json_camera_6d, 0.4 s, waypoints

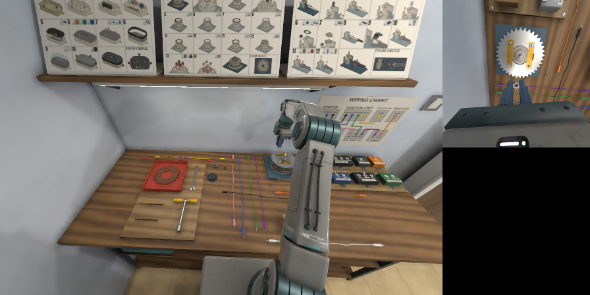R 323 -19 889, 0 76 65, 12 65 -75, 12. Base. Head 2 41. Camera 760, 0 -75 -66
{"arm": {"position": [0.323, -0.019, 0.889], "rotation": [0.992, -0.082, 0.092, 0.123, 0.648, -0.752], "gripper": 0.012}, "base": [0.000, 0.000, 0.000], "head": [0.040, 0.719]}

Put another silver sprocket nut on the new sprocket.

{"arm": {"position": [0.398, -0.002, 0.926], "rotation": [0.777, -0.413, 0.474, 0.629, 0.505, -0.591], "gripper": 0.000}, "base": [0.000, 0.000, 0.000], "head": [0.040, 0.719]}
